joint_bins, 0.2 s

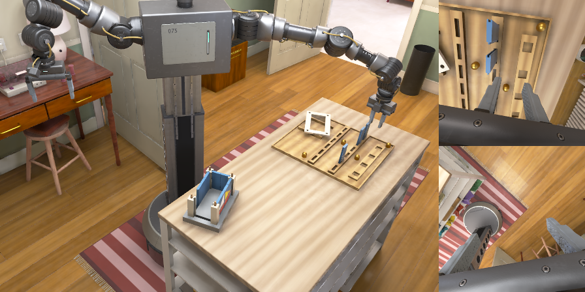R joints -2 127 2 123 -68 31 130, 344 -507 445, 0 0 -100, 0 -100 0, 110. L joints 84 71 -124 33 -63 31 1, 340 814 169, 0 0 -100, 87 50 0, 35. Torso joints 913. Base. Camera 1606 -243 1141, -77 20 -61, 23 97 3

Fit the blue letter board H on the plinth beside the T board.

127 129 129 129 128 128 129 255 126 127 126 124 130 132 128 82 128 128 128 140
